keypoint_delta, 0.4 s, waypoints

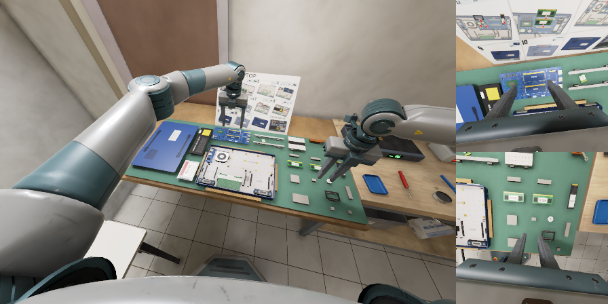R 358 479 295, -1 100 0, 96 1 -28, 31. L 23 511 630, 0 100 0, 98 0 -20, 82. Base. Camera 596, 0 76 65, 100 0 0

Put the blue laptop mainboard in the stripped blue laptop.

R516499492501501496503501502 L507526503500500501501500503 B500500500
